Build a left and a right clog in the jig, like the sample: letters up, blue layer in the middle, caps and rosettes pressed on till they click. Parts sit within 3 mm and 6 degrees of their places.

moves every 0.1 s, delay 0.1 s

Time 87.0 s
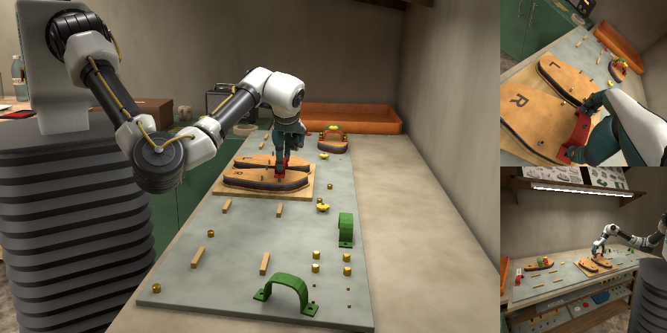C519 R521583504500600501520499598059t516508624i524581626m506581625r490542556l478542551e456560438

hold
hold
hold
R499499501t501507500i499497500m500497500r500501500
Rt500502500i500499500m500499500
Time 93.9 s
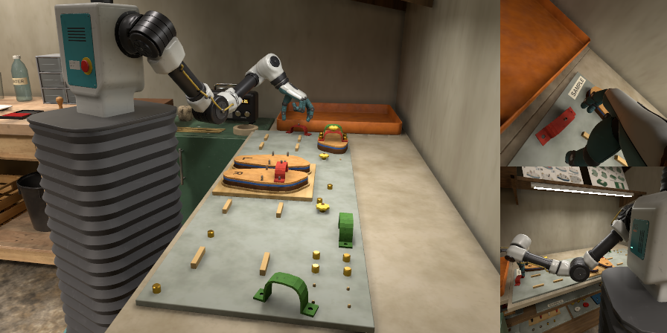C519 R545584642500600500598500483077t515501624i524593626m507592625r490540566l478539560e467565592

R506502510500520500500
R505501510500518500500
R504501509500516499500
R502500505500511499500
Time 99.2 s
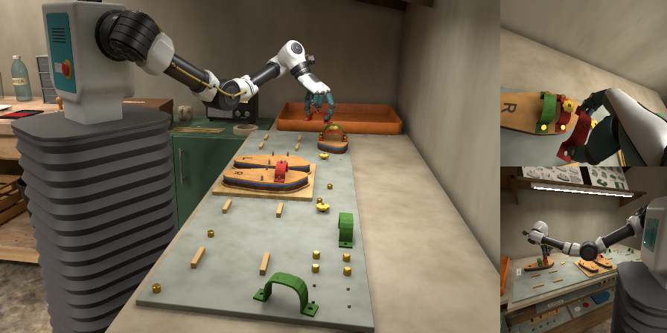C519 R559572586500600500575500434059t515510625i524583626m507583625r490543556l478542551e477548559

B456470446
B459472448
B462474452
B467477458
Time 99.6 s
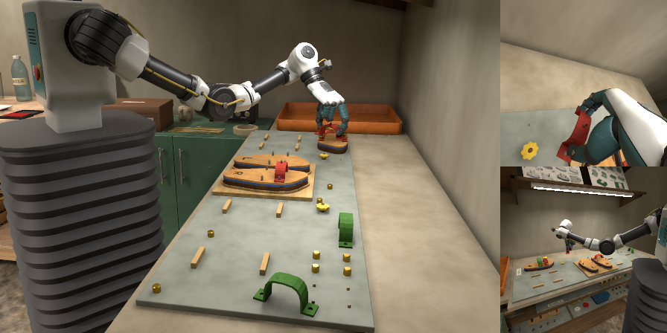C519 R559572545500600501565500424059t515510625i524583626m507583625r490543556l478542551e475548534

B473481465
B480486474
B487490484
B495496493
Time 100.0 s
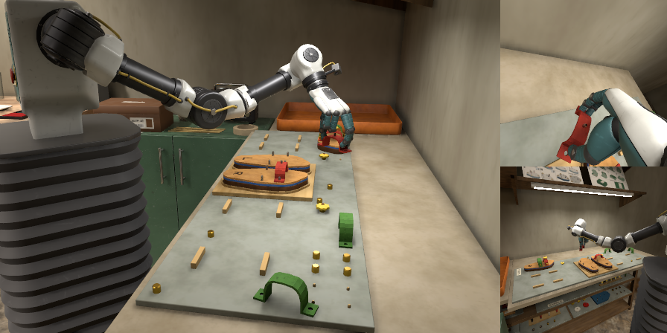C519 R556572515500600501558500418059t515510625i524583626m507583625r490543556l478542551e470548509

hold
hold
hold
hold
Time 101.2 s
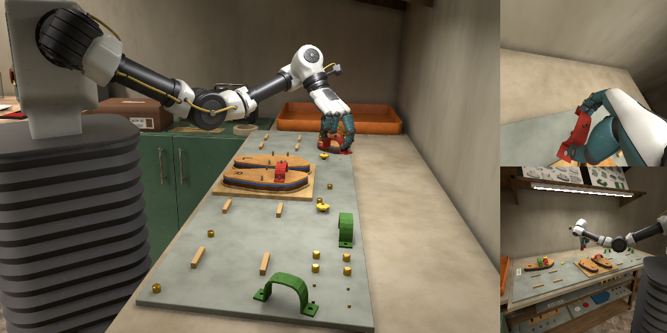C519 R556572515500600500558500419059t515510625i524583626m507583625r490543556l478542551e470548508

R490501505500481500500
R490500506500480499500
R489500506500480500500
R489500507500479500500
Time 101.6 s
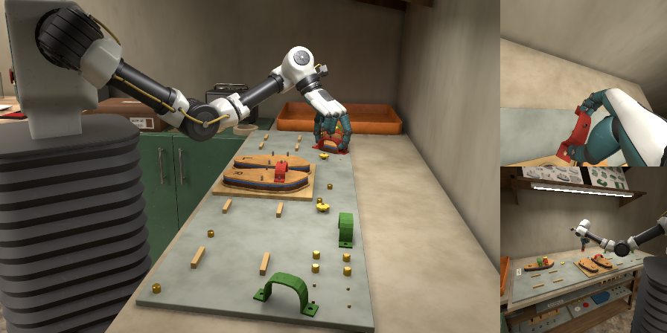C519 R553573517500600500578500438059t515510625i524583626m507583626r490543556l478542551e464556507

R489500506500479500500
R490501506500479500500
R489501506500480500500
R489501506500480500500
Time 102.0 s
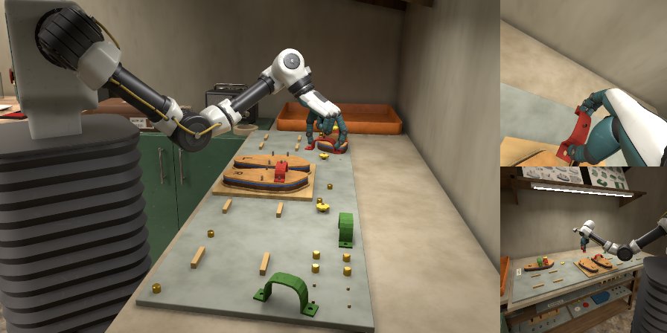C519 R550574519500600500591500459059t515510625i524583626m507583626r490543556l478542551e460561505

R489500506501479500500
R490500506501479500500
R490500506500479500500
R490501506500480500500
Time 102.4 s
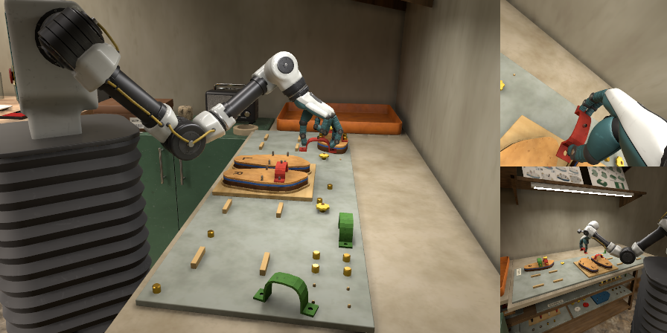C519 R546574522500600501599500486059t515510625i524583626m507583626r490543556l478542551e457565503

R489501506500479500500
R489500506500479499500
R489500506500479499500
R490500506501480500500
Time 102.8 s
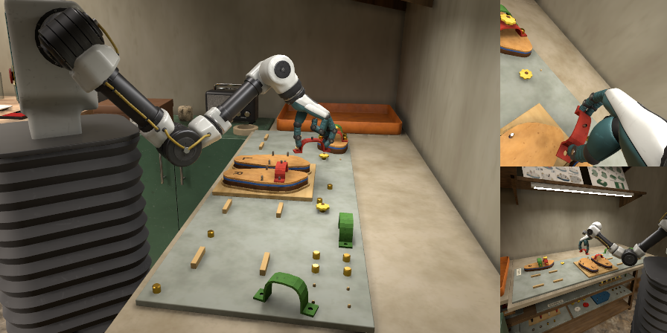C519 R542575524500600500599500514059t515510625i524583626m507583626r490543556l478542551e454569500

R490501506501480501500
R490501506500479500500
R489500506500479500500
R489500506500479500500
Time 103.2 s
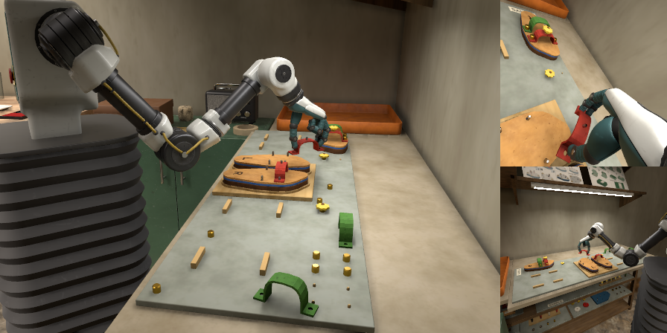C519 R539576527500600500591500541059t515510625i524583626m507583626r490543556l478542551e454570496

R489500506500479500500
R490501506500480500500
R490500506501480500500
R489500506501479500500
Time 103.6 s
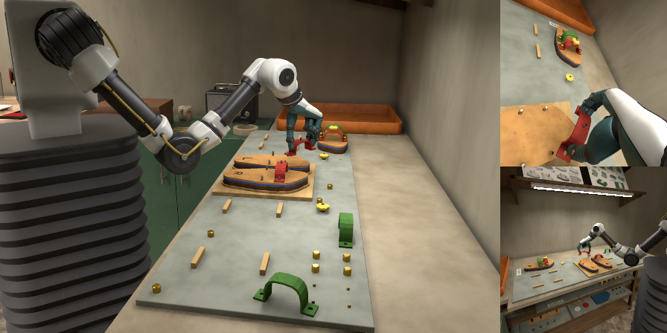C519 R535577529500600500576500565059t515510625i524583626m507583626r490543556l478542551e455571492

R489500506500479500500
R489501506500479500500
R490500506500479500500
R490500506500479500500
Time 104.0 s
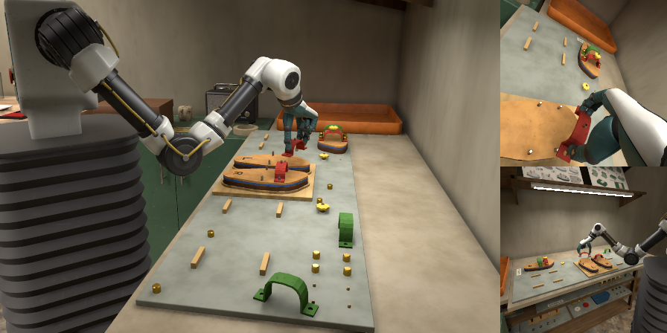C519 R531578531500600500552500586059t515510625i524583626m507583626r490543556l478542551e457571488

R490500506501480500500
R489501506501480500500
R490501505500481500500
R491500505500483500500
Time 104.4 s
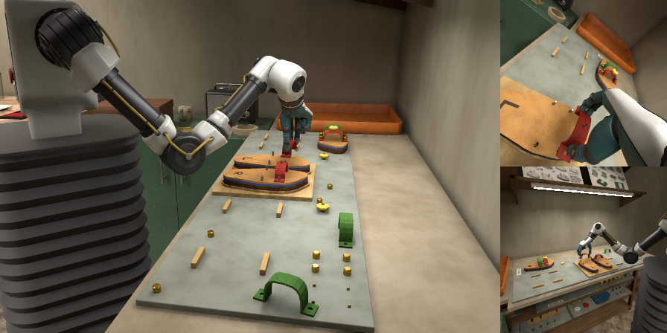C519 R528579533500600501530500595059t515510625i524583626m507583626r490543556l478542551e459570487

R494499504500489500500
hold
hold
hold
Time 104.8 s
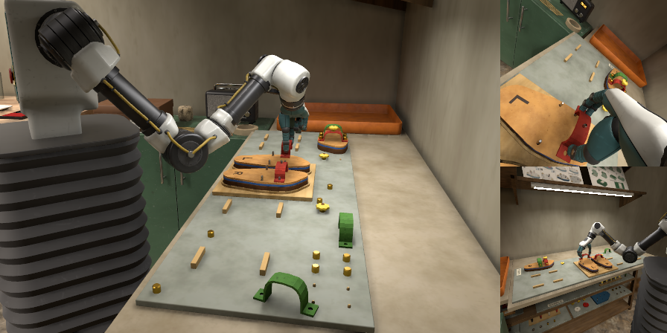C519 R527579535500600500518500598059t515510625i524583626m507583626r490543556l478542551e460569487

R498503500500500499500
R498507500499500497500
R498510501
R499508501
R499508500
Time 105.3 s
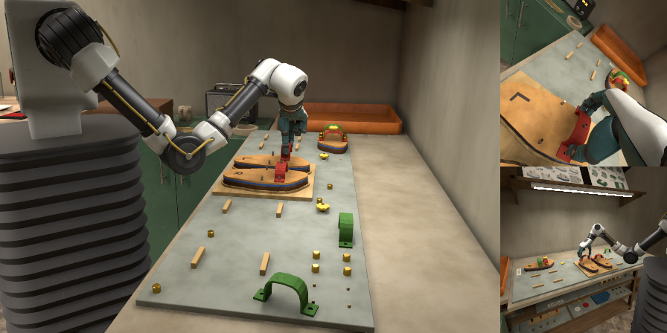C519 R526582535502600500518500598059t515510625i524583626m507583626r490543556l478542551e458570488

R499506500
R499504500
hold
hold
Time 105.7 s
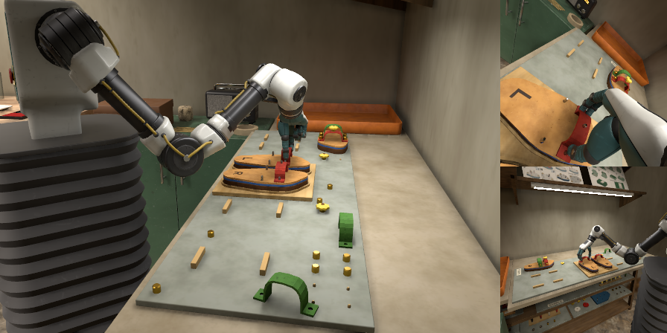C519 R527585535502600499518500598059t515510625i524583626m507583626r490543556l478542551e457571487

hold
Rt500504500i500498500m500498500
Rt500501500i500500501m500499500
Rt500498500i500502500m500502500
R499497500t500496500i500504500m500504500
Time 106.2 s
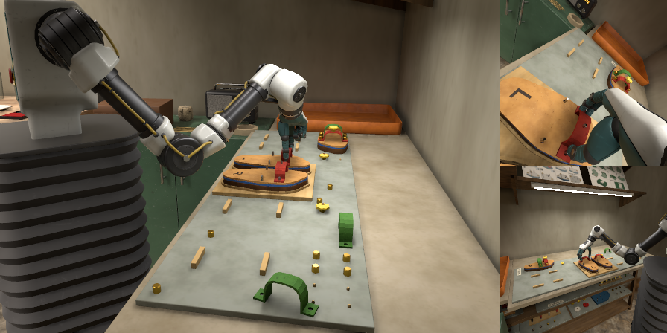C519 R527585535502600499518500598060t515509625i524584626m507584626r490543556l478542551e457571487

R499492500t500491500i500509500m500510500r500499502l500499501
R499485500t500493500i500507500m500508500r500496504l501498505
R498482501i500504499m500505499r500499505l500499503
R498482501r500499503l501498506
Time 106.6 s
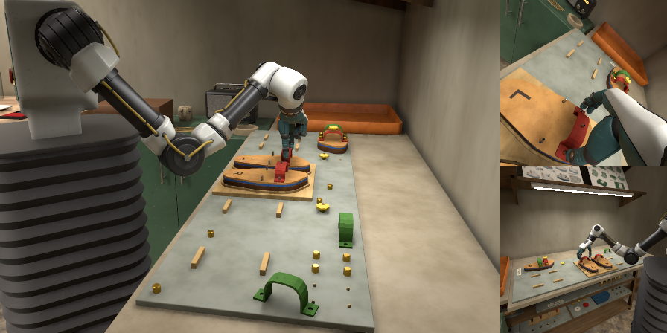C519 R527583534502600499518500598075t515502625i524592626m507592626r490542558l478541552e458570487

R498488501r500501505
hold
Rl500500502
Rr500500502
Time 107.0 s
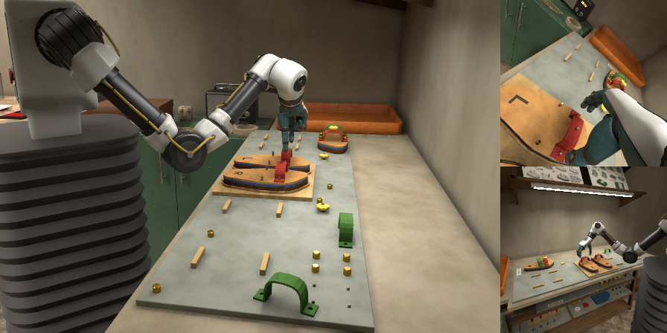C519 R526578535502600499518500598077t515501625i524593625m507593625r490541563l479539558e459569488

hold
R500497496r500499501
R502494488r500499501
R505493475
R508494461
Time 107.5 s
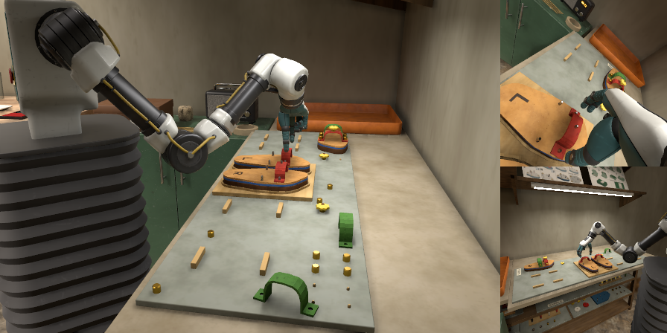C519 R527578532502600499518500598077t515501625i524593625m507593625r490540566l478539559e461569483

R511496450
R513499446500499501500
R513502445
R513503445
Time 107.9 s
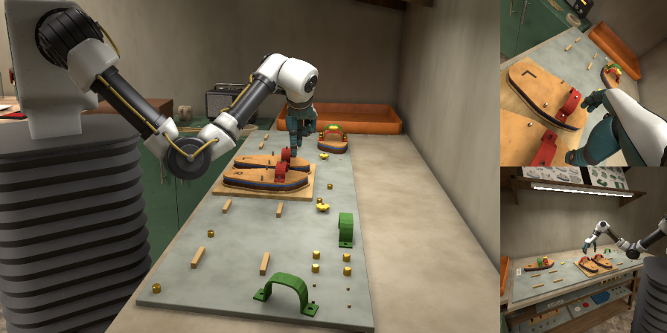C519 R532577512502600499517500599077t515501625i524593625m507593625r490540566l478539559e465566460

R512504444
R513504444
R513504445
R513504445500499501500
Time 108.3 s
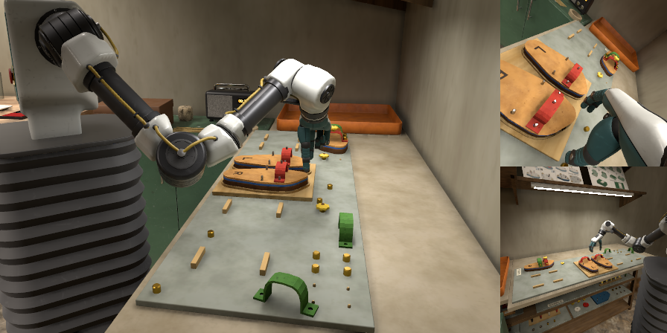C519 R537579490502600499517500599077t515501625i524593625m507593625r490540566l478539559e465557438

R513504444
R513504445
R513504444500500500500
R512504444
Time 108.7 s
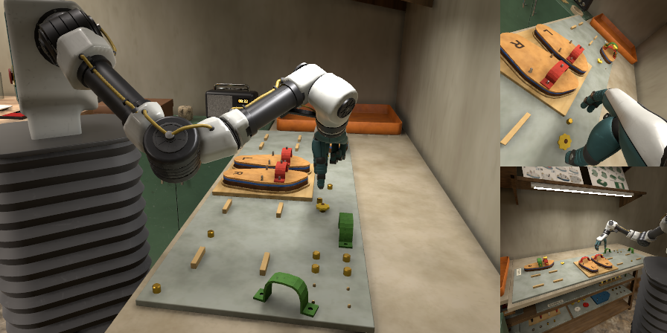C519 R541581471500600500516500599077t515501625i524593625m507593625r490540566l478539559e465549428

R512503445
R512503447500500500500
R510503456
R507504467
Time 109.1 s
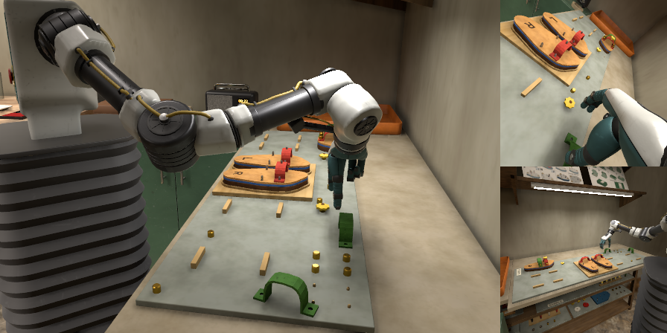C519 R546583449500600500516500599077t515501625i524593625m507593625r490540566l478539559e466542422

R503503482
hold
R499498499
hold
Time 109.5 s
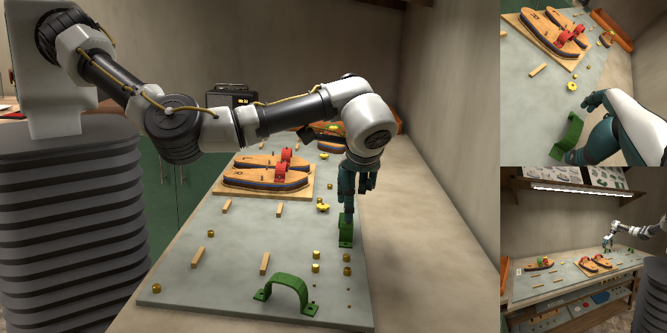C519 R548585440500600500516500599077t515501625i524593625m507593625r490540566l478539559e468540424

hold
R499508501500501500500
R499518501500503500500
R499523501500503500500
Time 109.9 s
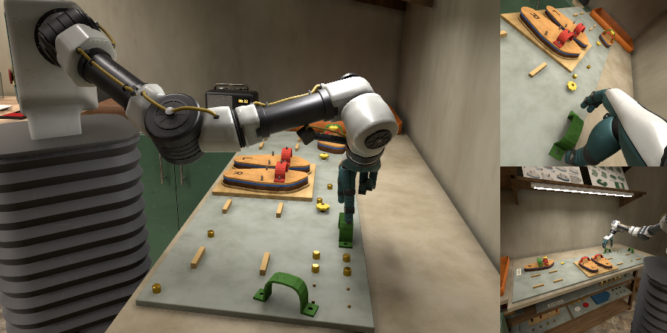C519 R548586440500600500516500599077t515501625i524593625m507593625r490540566l478539559e469540424

R499520501
R498512501
R498504501
hold
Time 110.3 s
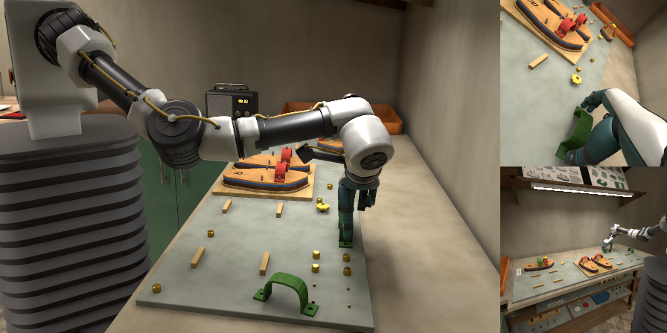C519 R549595440500600500519500598077t515501625i524593625m507593625r490540566l478539559e469543426

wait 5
Rt500503500i500494500m500495500
hold
Rt500503500i500494500m500495500
Rt500503500i500494500m500495500
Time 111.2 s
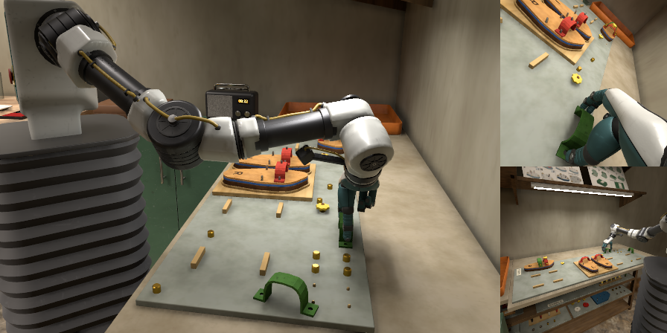C519 R549595440500600500519500598070t515503625i524587625m507589625r490540566l478539559e469543426

Rt500503500i500494500m500495500
Rt500503500i500495500m500495500
Rt500503500i500495500m500495500
Rt500498500i499500500m500495500
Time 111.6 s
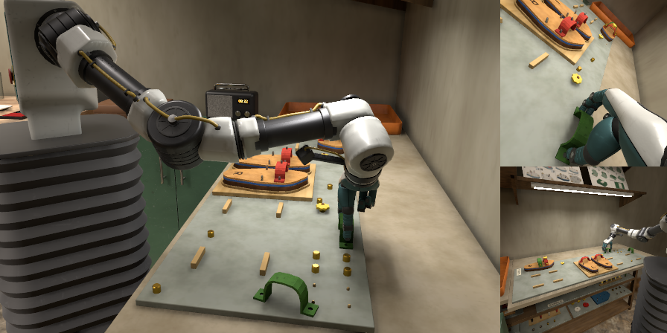C519 R549595440500600500519500598063t515505625i524582625m507584625r490540566l478539559e469543426

Rm500495500
Rt500504500i499498500m499500500
Rt500511500i500495500m500499500r500500497l501500498
Rt500512500
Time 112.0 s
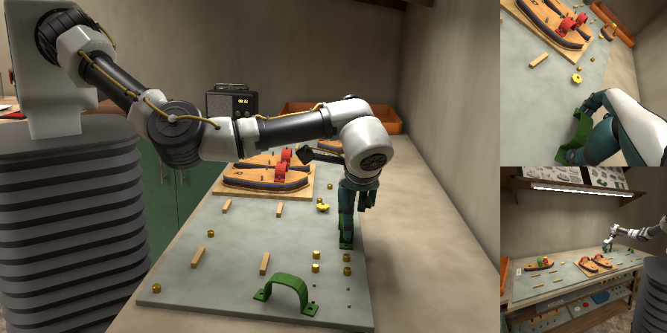C519 R549595440500600500519500598062t515504625i523581625m506581625r490540566l478539559e469543426

R497495501m500496499r500500497l501501497
R497490501i500494500r500500497
R498485500r500500497l501500498
R498483500t501509500r500500497l500500498
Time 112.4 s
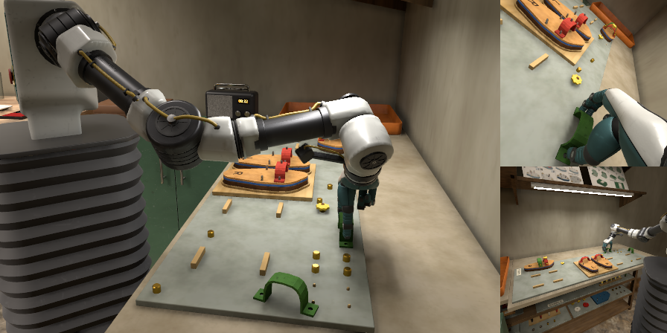C519 R548593440500600500519500598060t515506625i524581626m506581625r490540562l479540556e468543426

R498486501
Ri499495499r500501497l500500498
hold
Rr500501498l500501498
